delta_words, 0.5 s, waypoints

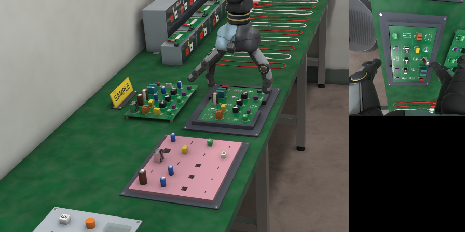R 119 654 1466, -4 100 2, -93 -5 35, 133, tips 0 -80 176, 30 125 156, 0 77 178, -30 124 157. Camera 736, -4 45 89, 100 9 0

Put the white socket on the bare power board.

R left 16 down 3 near 64 tipaway 1 tipleft 1 close 32t500513499i500499500m500479499r500498501
